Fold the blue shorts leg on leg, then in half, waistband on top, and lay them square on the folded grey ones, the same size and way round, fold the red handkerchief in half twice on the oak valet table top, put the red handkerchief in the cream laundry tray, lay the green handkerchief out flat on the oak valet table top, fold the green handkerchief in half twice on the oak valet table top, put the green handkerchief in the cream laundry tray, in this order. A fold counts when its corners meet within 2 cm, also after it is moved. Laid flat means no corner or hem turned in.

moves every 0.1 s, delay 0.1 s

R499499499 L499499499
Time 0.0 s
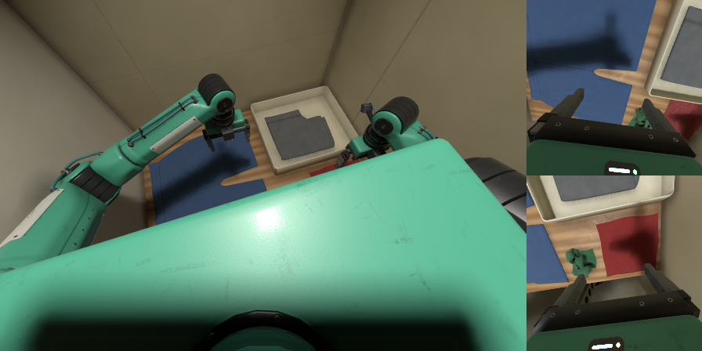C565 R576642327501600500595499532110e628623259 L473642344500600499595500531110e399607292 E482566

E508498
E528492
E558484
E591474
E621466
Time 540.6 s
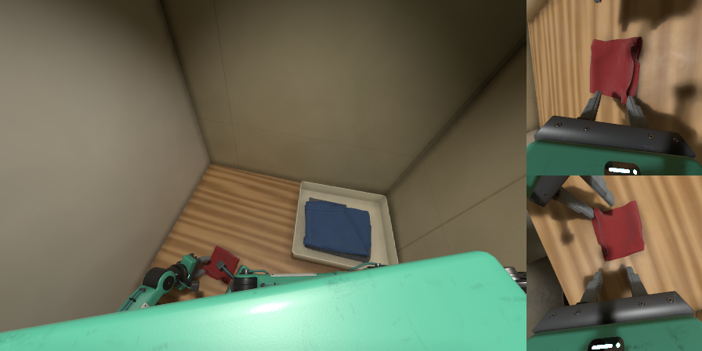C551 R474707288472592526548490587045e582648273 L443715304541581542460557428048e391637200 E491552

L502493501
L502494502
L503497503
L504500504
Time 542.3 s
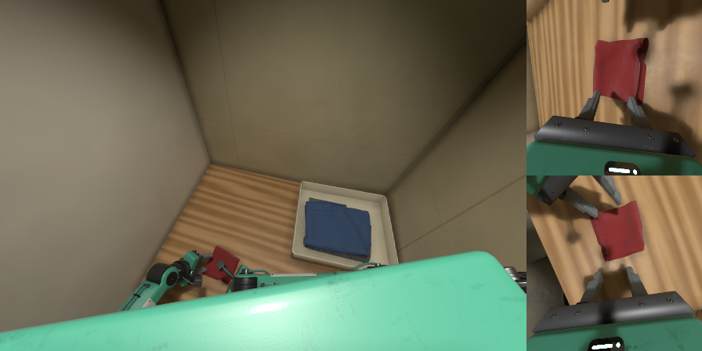C551 R474707288472592526548490587045e582648273 L444714306539583539459554426052e394639202 E491552

L496500489490499508500
L495503489490499509500
L496506489490499509500
L496508490489499508500
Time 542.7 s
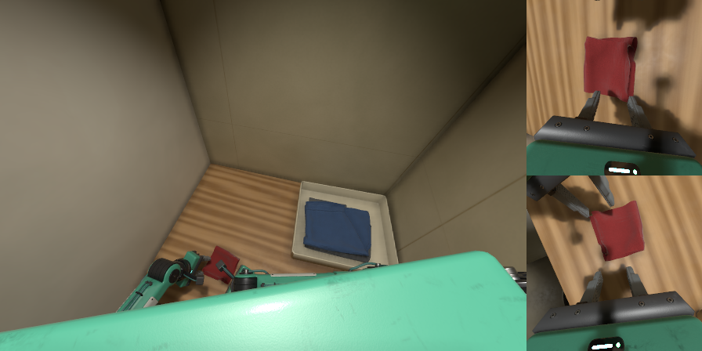C551 R474707288472592526548490587045e582648273 L442715302529592528455539419052e395640203 E491552

L498510494491499508500
L499510497493500507500
L501509499494500505500
L501508500496499504500e510506509
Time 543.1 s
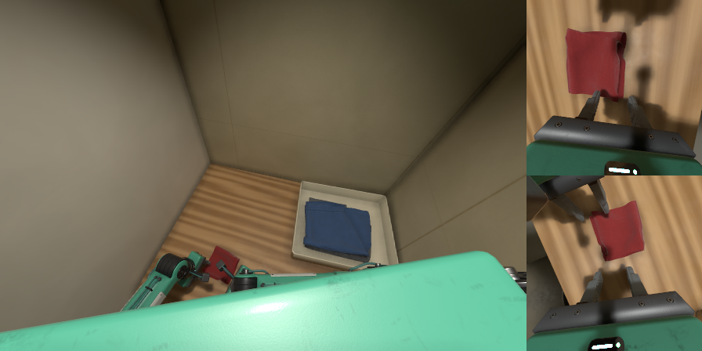C551 R474707288472592526548490587045e582648273 L441719300519597516452523415052e398643208 E491552

L502506500497500503500e509505506
L502504500498500502500
L502502502
L502501503
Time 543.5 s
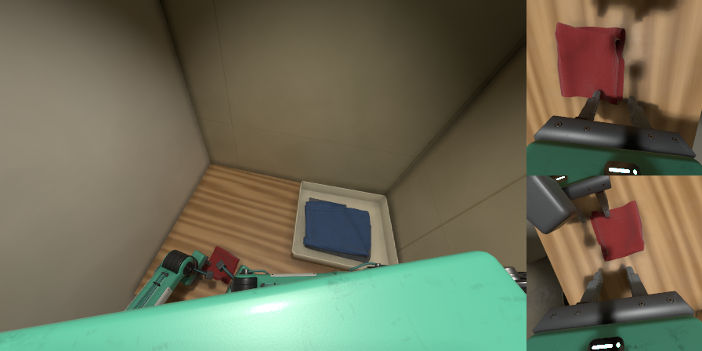C551 R474707288472592526548490587045e582648273 L441722300515598512452518414052e401645210 E491552

L502500504
L503499504
L504498505501500499500
L504498505503500497500
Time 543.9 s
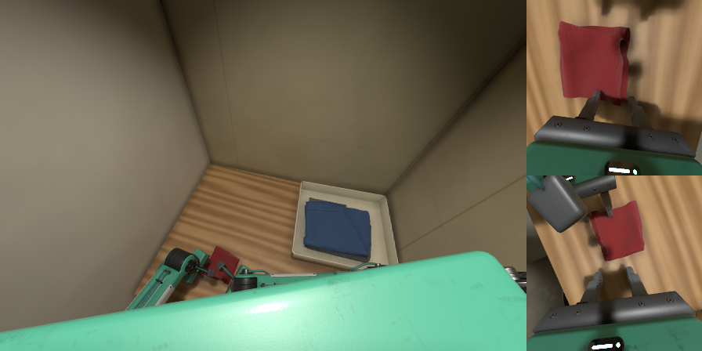C551 R474707288472592526548490587045e582648273 L442722302515598512452518414052e401645212 E491552

L503496505504501496500
L503494504505501495500
L503494504506500495500
L503495503505500495500
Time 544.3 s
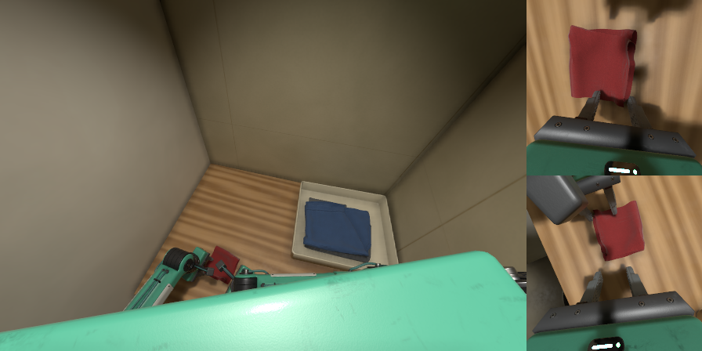C551 R474707288472592526548490587045e582648273 L443721305521596518453527416052e400644210 E491552

L502496502504500496500
L501497502503501497500
L501498501
hold
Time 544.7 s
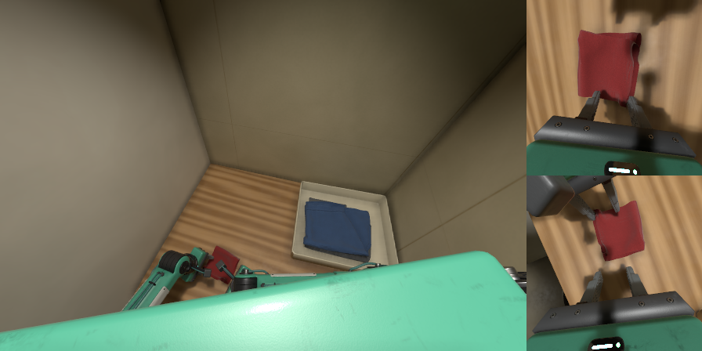C551 R474707288472592526548490587045e582648273 L444720306526594523454533417052e399644209 E491552

hold
hold
L500500497501499500497
L499501496
L498501495500500500497
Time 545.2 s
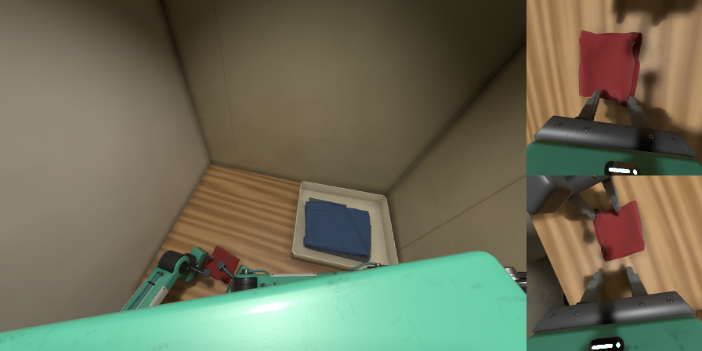C551 R474707288472592526548490587045e582648273 L443720305526593524455534418049e399643208 E491552

L498501495499500500497
L499501495498500501500
L499501495498500501497
L499501496499500501500
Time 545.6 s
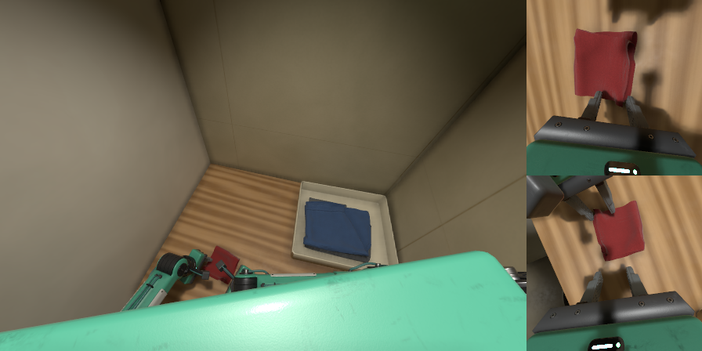C551 R474707288472592526548490587045e582648273 L443720304526594522454532417046e398643208 E491552

L499501496499500501497
L499501496499500501500
L499500497498500501497
L499500497
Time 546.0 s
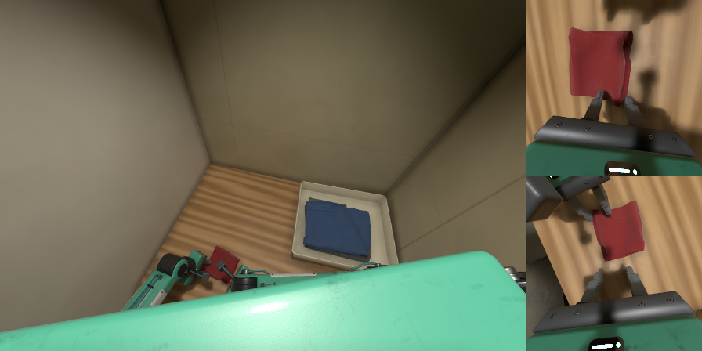C551 R474707288472592526548490587045e582648273 L442721303525595521454530417040e398643208 E491552

L500500498499500501497
L500500498
L501499499500500500497
hold
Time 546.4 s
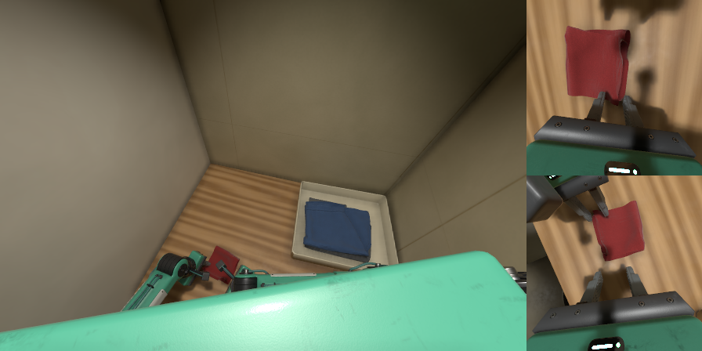C551 R474707288472592526548490587045e582648273 L441721302524595519454528416031e398643208 E491552

L501499499500500500497
hold
L500499499500500500497
hold
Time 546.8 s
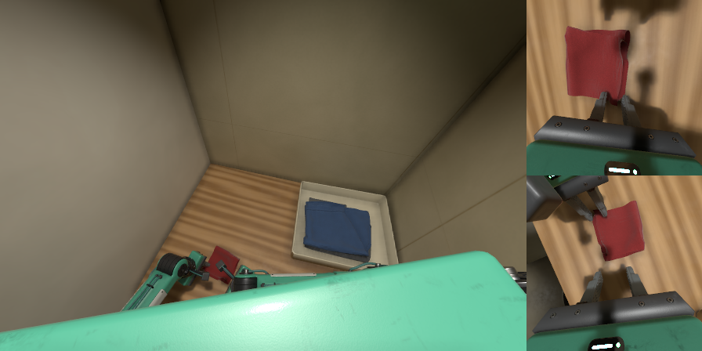C551 R474707288472592526548490587045e582648273 L442721302524595519454528416025e398643208 E491552

L501499500500500500497
hold
L501499499500500500497
hold
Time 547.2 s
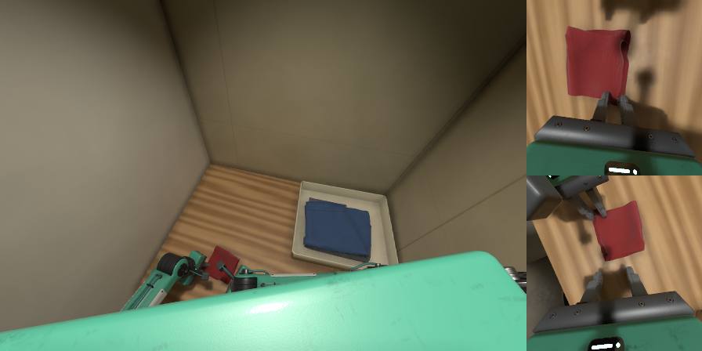C551 R474707288472592526548490587045e582648273 L442721302524595519454528416022e398643208 E491552

L500500499500500500497
hold
L501499500500500500497
hold
